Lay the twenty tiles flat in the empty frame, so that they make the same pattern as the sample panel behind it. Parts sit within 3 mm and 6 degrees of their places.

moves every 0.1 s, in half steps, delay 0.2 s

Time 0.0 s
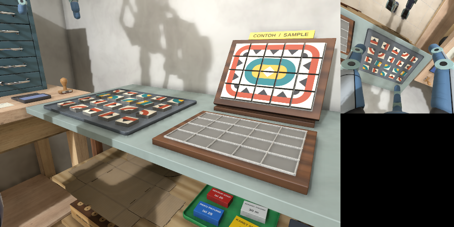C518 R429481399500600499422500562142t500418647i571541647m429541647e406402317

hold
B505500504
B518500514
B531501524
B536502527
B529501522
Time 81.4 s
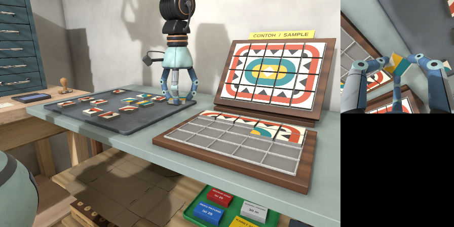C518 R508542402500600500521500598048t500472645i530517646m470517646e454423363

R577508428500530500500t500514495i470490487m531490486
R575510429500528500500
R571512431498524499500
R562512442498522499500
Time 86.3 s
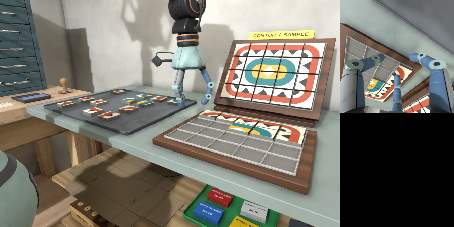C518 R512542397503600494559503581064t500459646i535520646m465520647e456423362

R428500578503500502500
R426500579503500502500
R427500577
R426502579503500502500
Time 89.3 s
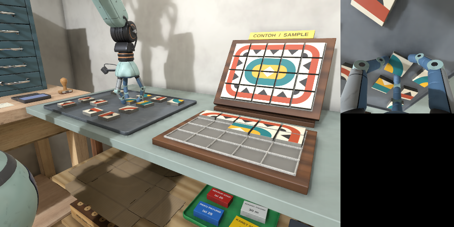C518 R459555453500600500558500581050t500471646i531517646m469517647e437435391

Ri471486487
Rm529487487
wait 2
R500496500
R501486498
R503468495
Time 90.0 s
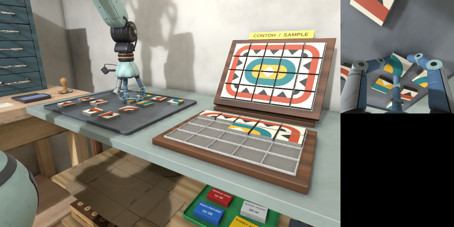C518 R459555453500600500558500581047t500472645i530516646m470515646e437435391

R509454489i470487487m530488487
R525450475
R541458457
R559470438
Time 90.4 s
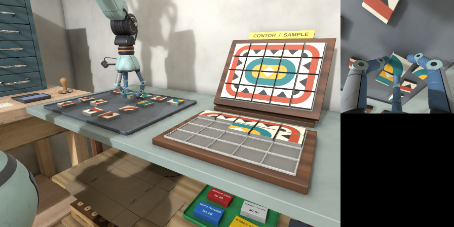C518 R461548451500600500558500581047t500472645i530516646m470515646e436432388

R571480424
R575490420
R576498418
R576500418
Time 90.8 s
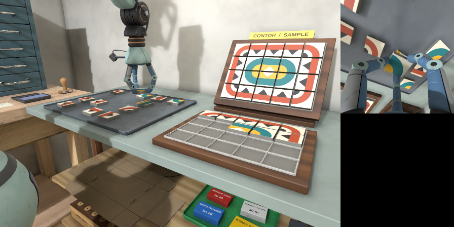C518 R474542437500600500558500581047t500472645i530516646m470516646e440425379

R576500418i470488487m531489487
R576500418
R578500419
R575502420
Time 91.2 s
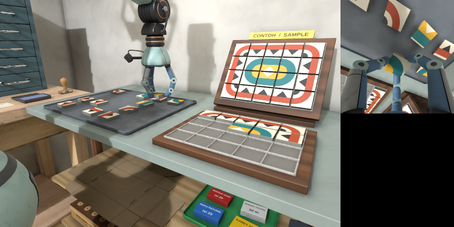C518 R489542422499600500558500581047t500472645i530516646m470516646e447423371

R575504420498502499500t500515494i469488486
R576506418
R576508418
R574510421
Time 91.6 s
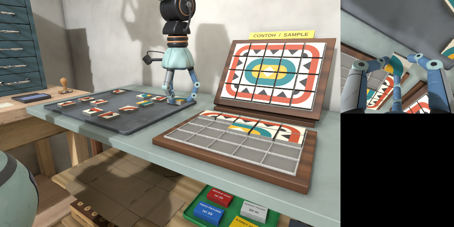C518 R508543402499600500559500581047t500473645i530516646m471516646e454423364

R570512425
R559512438
R545512450i469489486m531488486
R529508468
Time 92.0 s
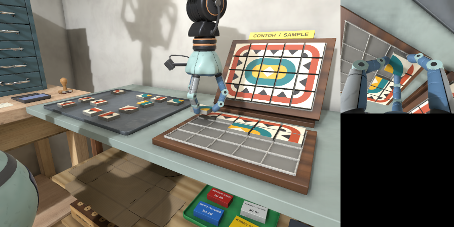C518 R524545386499600500559500581047t500473645i530516646m471516646e463426358

R516506482
R507504493
R504502498
hold
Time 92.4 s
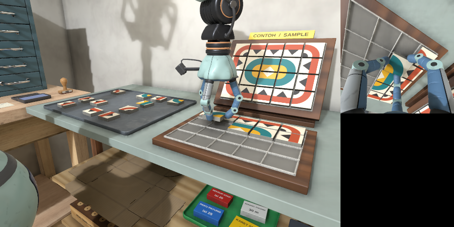C518 R530547380499600500559500581047t500473645i530516646m470516646e467428355

hold
hold
R500506500t500514495i469490487m531489487
R500512500501502498500
R498516499
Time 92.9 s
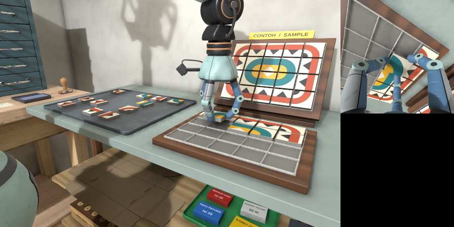C518 R530547380500600500559500581047t500473645i530516646m470516646e468429355

R500516500t500510496i477490491m523490491
R500512500t500503499i491497498m509497498
R500508500t500499500i501500500m499500500
Rt500497500i503502500m498502500
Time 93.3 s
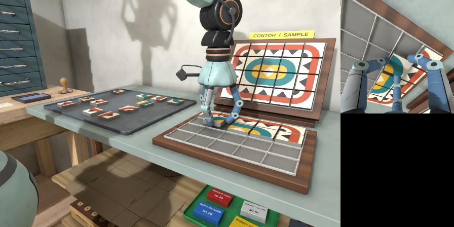C518 R530551380500600500560500580048t500473645i530517646m470516646e469430356

R500498500498500499500t500495500i504502500m496503500
R497490498490500496500t500491501i504503500m496503500
R494482494483500494500
R493486489487500494500i500501500m500501500
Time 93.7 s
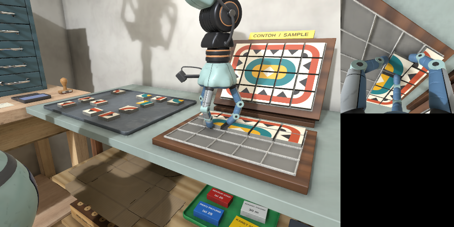C518 R530551379501600499560500580056t500468645i534519646m467519647e469430356

R493496481t500498500m501500500
R501500479t500499500
R508500484t500499500
R512500488i499499500
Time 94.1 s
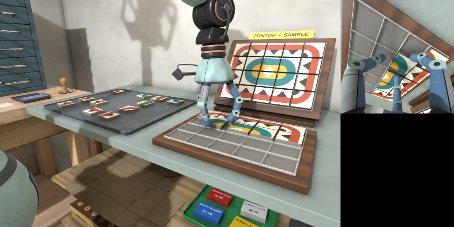C518 R529549376504600492560504580063t500462646i535520646m465520647e466428356

R512500491
R509500494
R506498494
R504492498
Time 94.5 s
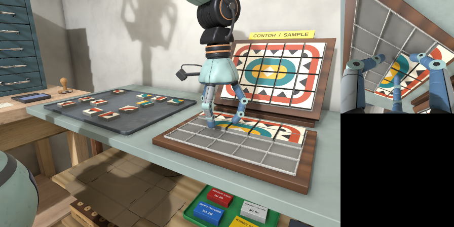C518 R531549374504600492560504580063t500461646i534520647m466520647e467428355

R503486499i499500500
R501490498
hold
R500500500
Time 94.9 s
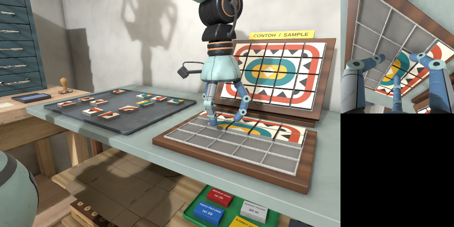C518 R532547374504600492560504580062t500461646i534519647m466520647e467428355

hold
R499498502t500498500i501501500m499501500
R494490501
R487484506
R468482513
R446484523502500501500
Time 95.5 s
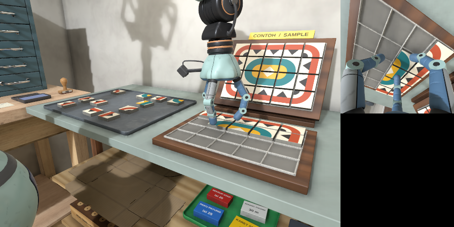C518 R532546373504600492560504580064t500460646i534520647m465520647e466427354

R423488533
R408494539503502502500
R401498542
R401498542503500502500
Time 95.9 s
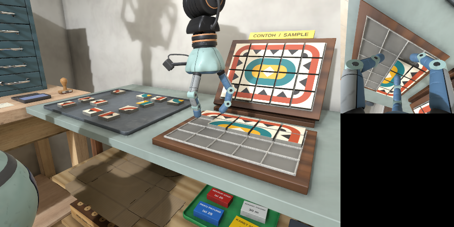C518 R521542378504600493560503580065t500460646i535520647m465521647e459422355

R401500542503500502500
R398500543505500503500
R399502541
R401502542502502504500
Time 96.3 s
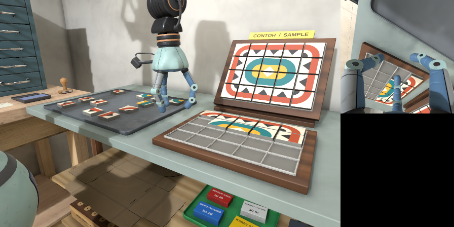C518 R499542387504600495560502580065t500460646i535520647m465521647e447416356

R400506544504502505500
R400510544505500503500
R402516541505500503500
R408518539
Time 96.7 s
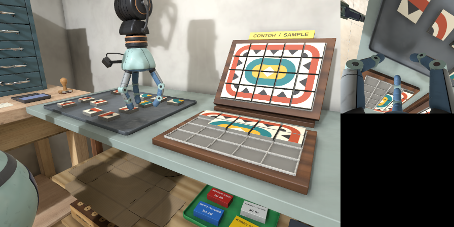C518 R479542394502600497561501579065t500460646i535520647m465521647e438412357

R425520534
R441520527502500504500
R461516518
R478512510
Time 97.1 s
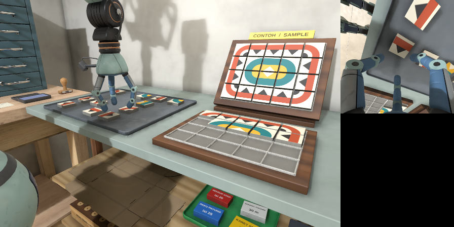C518 R457546403501600499561500579065t500460646i535520647m465521647e432412361

R489508503502500501500
hold
R499500502
hold
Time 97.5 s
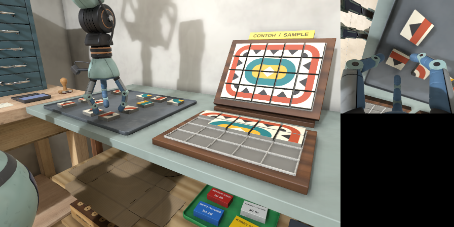C518 R451549406500600500561500579065t500460646i535520647m465521647e431413363

hold
hold
R502510501
R503520502
R503524502
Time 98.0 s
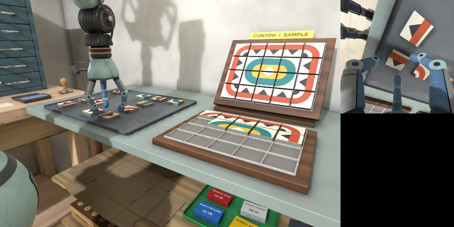C518 R451549406500600500561500579065t500460646i535520647m465521647e431413363

R500522500t500505500i495497500m505497500
R500518500t500511500i490494500m510494500
R500512500t500511500i490494500m510494500
Rt500511500i501500500m499500500
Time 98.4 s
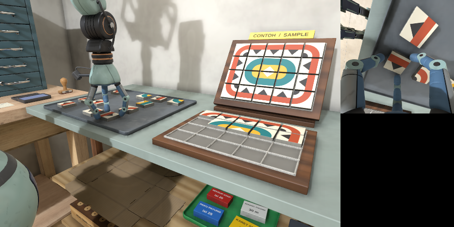C518 R451554406500600500561500579063t500460646i534520647m465520647e433415367

Rt500503499i493497498m507497498
Rt500510496i482491493m518490493
Rt500516493i471484487m528484487
Rt500518492i470484486m530484486
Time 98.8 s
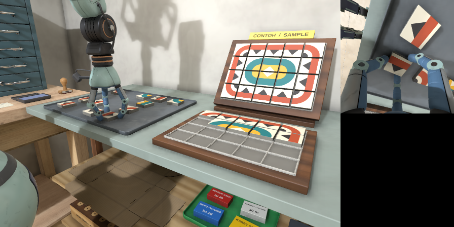C518 R451555406500600500561500579052t500470647i532518647m468518647e433416368

Ri470486487m529486487
hold
Rm530487487
hold
